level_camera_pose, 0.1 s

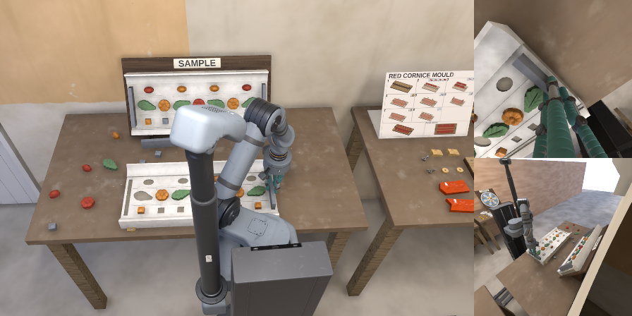R 162 1252 908, -1 100 0, 100 1 6, 22. Base. Camera 1314, 1 76 64, 100 -2 0
R540813477499600500600501506022 B500500500

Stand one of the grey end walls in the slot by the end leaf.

R540813477499600500600501506032
